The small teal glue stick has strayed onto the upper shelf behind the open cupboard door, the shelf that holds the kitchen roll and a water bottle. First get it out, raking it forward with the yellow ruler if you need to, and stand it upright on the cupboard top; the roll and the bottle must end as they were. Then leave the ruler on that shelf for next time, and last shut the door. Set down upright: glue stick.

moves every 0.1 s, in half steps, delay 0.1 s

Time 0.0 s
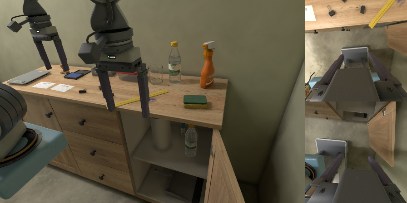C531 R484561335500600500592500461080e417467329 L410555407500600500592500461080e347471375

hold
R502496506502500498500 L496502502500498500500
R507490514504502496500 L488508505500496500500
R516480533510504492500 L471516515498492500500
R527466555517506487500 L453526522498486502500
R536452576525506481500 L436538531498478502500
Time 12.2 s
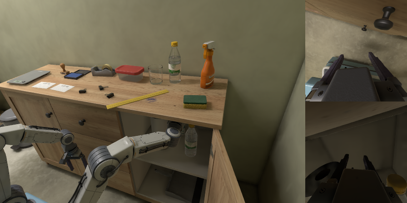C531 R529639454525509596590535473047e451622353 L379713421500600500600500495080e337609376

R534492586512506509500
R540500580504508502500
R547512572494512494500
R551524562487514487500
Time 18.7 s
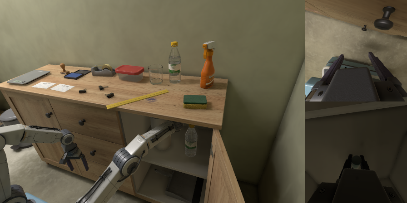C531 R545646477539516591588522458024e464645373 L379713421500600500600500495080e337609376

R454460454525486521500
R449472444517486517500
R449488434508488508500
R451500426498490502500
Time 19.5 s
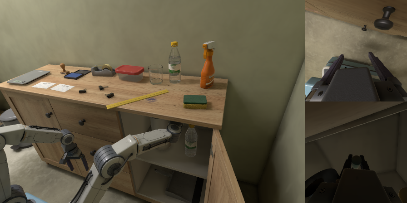C531 R531640458527509596589535471024e453625357 L379713421500600500600500495080e337609376

R460528406463498480500
R454528408461498480500
R444526411463498484500
R436524415465496488500
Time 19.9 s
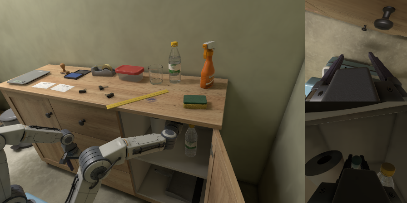C531 R525645443528524593593519467024e444617348 L379713421500600500600500495080e337609376

R426522420464496492500
R419520426466496494500
R411520432468496499500
R407518434472496501500
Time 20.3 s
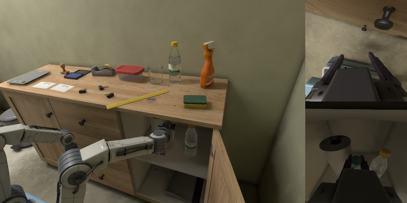C531 R514648430529539587594507466024e432611340 L379713421500600500600500495080e337609376

R401518437474496505500
R399518437476496505500
R397518439476498507500
R397516439478498509500
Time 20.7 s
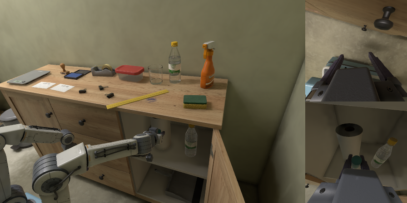C531 R499651420527552581594503467024e418608333 L379713421500600500600500495080e337609376

R403516443480500509500
R412514448484500507500
R430512461488500505500
R449508472490500504500
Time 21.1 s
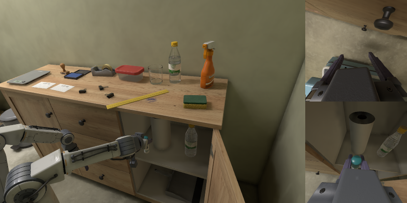C531 R483654410524562575594503467024e405608325 L379713421500600500600500495080e337609376

hold
hold
R496500498
hold
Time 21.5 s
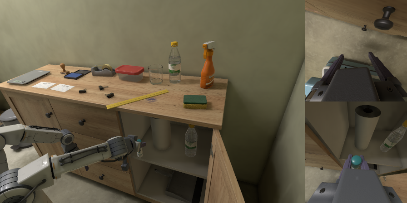C531 R477655407523565572594503467024e400608322 L379713421500600500600500495080e337609376

hold
R500496500 L500496500
R500484500e500486500 L500484500e500486498
R500468500e500468500 L500468500e500468500
R500448500e500452500 L500448500e498452498
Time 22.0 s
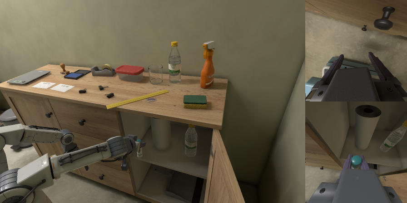C531 R477654407523565572594503467024e400608322 L379712421500600500600500495080e336609376

R500434500e500446500 L500434500e496444496
R500434500e500444500 L500436500e496442496
R500436500e500444500 L500438500e498442498
R500440500e500444500 L500442500e500442498
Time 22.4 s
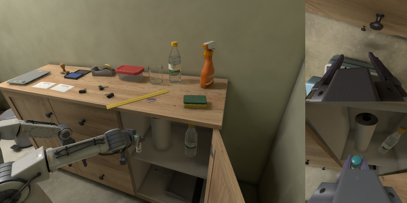C531 R477645407523565572594503467024e400600322 L379703421500600500600500495080e336601376

R500442500e500444500 L500442500e500444500
R500444500e500444500 L500444500e500444500
R500446500e500444500 L500446500e500444500
R500454500e500444500 L500454500e504444504
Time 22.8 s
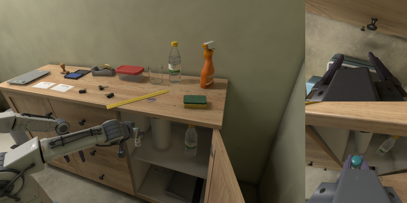C531 R477636407523565572594503467024e400591322 L379694421500600500600500495080e336592375

R500470500e500456500 L500470500e506456506
hold
hold
hold
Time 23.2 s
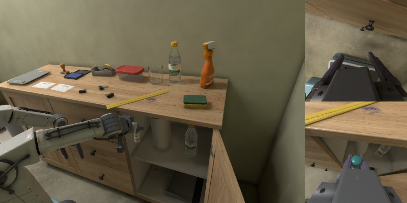C531 R477630407523565572594503467024e400584322 L379688421500600500600500495080e337584376

hold
R494490500498498502500
R488482497496498502500
R478464497490494504500
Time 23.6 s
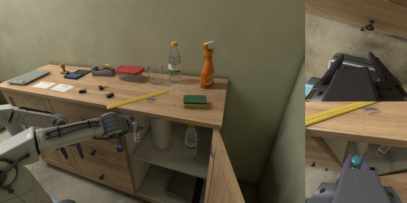C531 R476629407523566572594503467024e400583322 L379688421500600500600500495080e337584376

R468446497486492503500
R460426496484492503500
R456414498482492501500
R456406504484494499500
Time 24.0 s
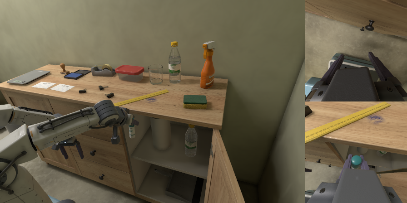C531 R471621406519571568596503471024e400584321 L379688421500600500600500495080e337584376

R459404514
R465404528494500498500
R470406541
R475412555502502496500
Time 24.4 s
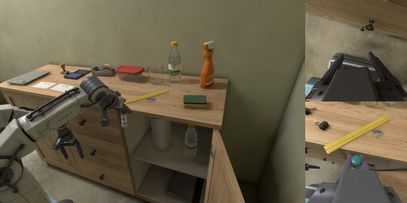C531 R465606409518575563596500472024e403583321 L379688421500600500600500495080e337584376

R479420565506502496500
R482430575508502496500
R486442581510502496500
R490456588510502496500
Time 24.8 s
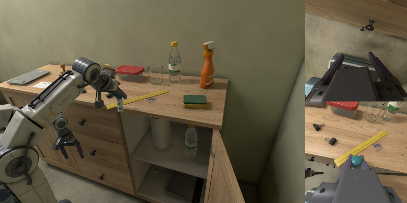C531 R462593419521573565596499471024e409583326 L379688421500600500600500495080e337584376

R494468592510504498500
R495478600510504498500
R495486606510506498500
R497492614510506498500
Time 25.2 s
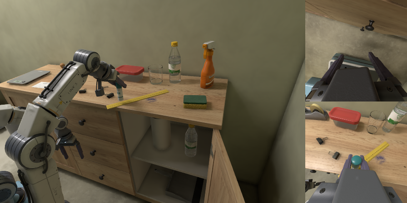C531 R461588434523570568595499469024e415583336 L379688421500600500600500495080e337584376

R497496616512508497500
R497502614512508497500
R495506604512508497500
R496514584510506496500
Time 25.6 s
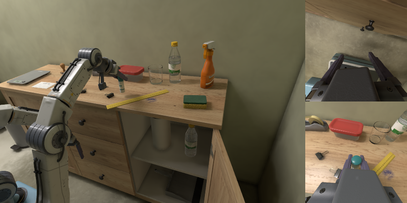C531 R460588452527566571594500465024e419586349 L379688421500600500600500495080e337584376

R497522560
R498526534506502498500
R499526518
R500520506
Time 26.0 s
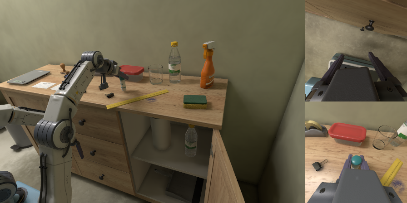C531 R460591462529562573593500463024e420588355 L379688421500600500600500495080e337584376

hold
R500508500
R500502500500500500526
hold
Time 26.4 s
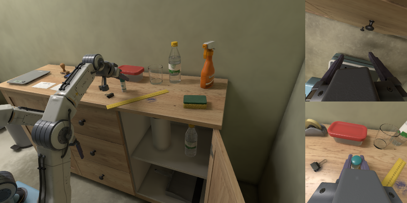C531 R460593462529562573593500463024e420587354 L379688421500600500600500495080e337584376

R500500500
hold
hold
hold
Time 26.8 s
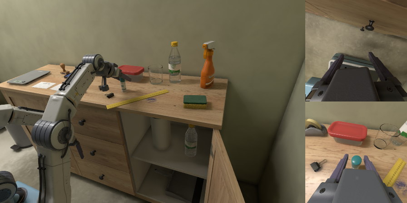C531 R460593462529562573593500463050e420587354 L379688421500600500600500495080e337584376

hold
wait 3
R498494494
R495488486
R489474469
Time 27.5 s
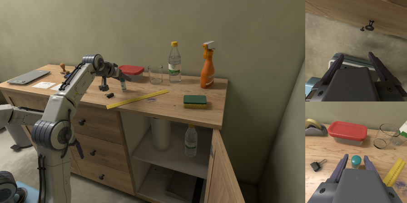C531 R460593462529562573593500463050e420587354 L379688421500600500600500495080e337584376

R484464457
R483458445498502502500
R485460439496506502504
R497474436492514504500
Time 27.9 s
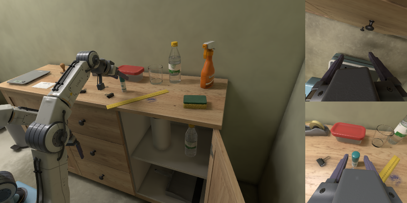C531 R457588455529562573593500462052e418586350 L379688421500600500600500495080e337584376

R511490438488524507504
R525506445486532509500
R536518450483538511503
R542524454486542509500
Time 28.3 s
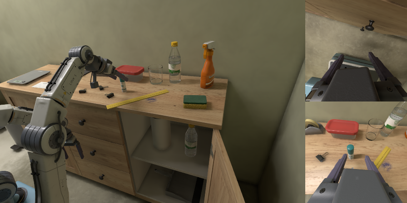C531 R459586445536568565587501451061e417585347 L379688421500600500600500495080e337584376

R546528460486546509500
R546526464490548508500
R548526466492548508500
R548524468494548506500
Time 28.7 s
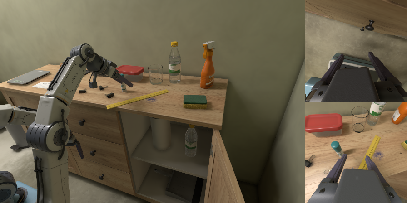C531 R466590439546574549572501431061e418586351 L379688421500600500600500495080e337584376

R547524470494550504500
R545522474496548502500
R541520476498544502500
R531514481498534500500
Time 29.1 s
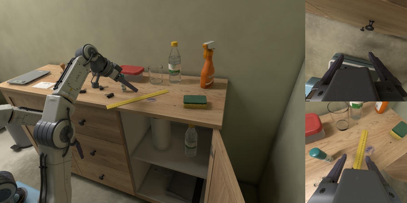C531 R474594435555576534552501414061e420588356 L379688421500600500600500495080e337584376

R523510487498524500500
R512506493500514500500
hold
hold
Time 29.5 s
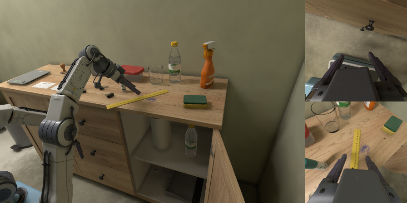C531 R477596432559577526540500408061e421589359 L379688421500600500600500495080e337584376

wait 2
R500506500
R500514500
R500526500
R500534500500502500500
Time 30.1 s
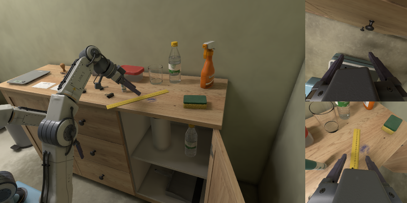C531 R477597432559577526539500408061e421589358 L379688421500600500600500495080e337584376

R500540502
R500542502
R498536500
R498528500
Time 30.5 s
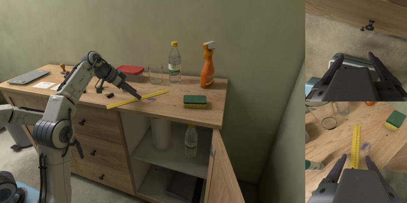C531 R477602433559577525538500408061e419587355 L379688421500600500600500495080e337584376

R500518500
R500512500
hold
hold
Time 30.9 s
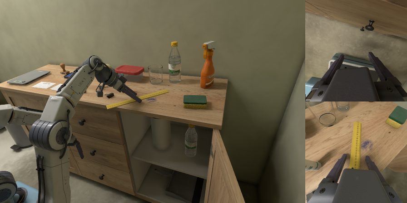C531 R477606433559577525538500408061e419587353 L379688421500600500600500495080e337584376

hold
R500504500498500500460
R500504500500500500460
R500502500500500500460
